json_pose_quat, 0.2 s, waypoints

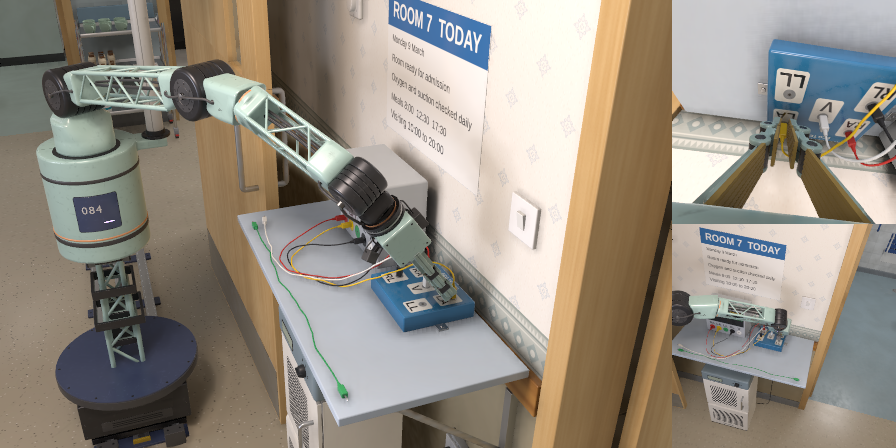R 1006 702 72, -1 59 -81, -100 0 1, 12. Camera 2124 82 883, -84 28 -46, 33 94 -2
{"arm": {"position": [1.006, 0.702, 0.072], "rotation": [0.215, -0.673, 0.672, 0.223], "gripper": 0.012}}

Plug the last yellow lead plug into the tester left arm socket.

{"arm": {"position": [1.005, 0.703, 0.063], "rotation": [0.209, -0.674, 0.675, 0.216], "gripper": 0.000}}
